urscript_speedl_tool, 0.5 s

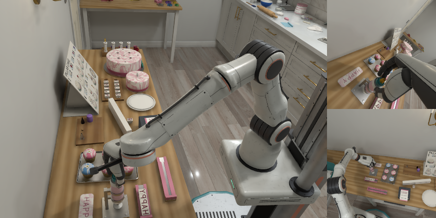R -105 736 570, 0 100 0, -44 0 90, 42, tips 21 35 176, 34 98 178, 9 98 178, -14 57 93, -30 55 85. Base. Camera 1734, 5 60 80, 100 -8 0

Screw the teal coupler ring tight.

speedl(in_tool([-0.004, 0.000, -0.001, 0.01, 0.01, -1.63]), a=5)
rq_move(177)
set_thumb([0.000, 0.000, 0.000])
set_index([0.000, 0.000, 0.000])
set_middle([0.000, 0.000, 0.000])
set_ring([0.000, 0.000, 0.000])
set_little([0.000, 0.000, 0.000])
set_base([0.000, 0.000, 0.000])
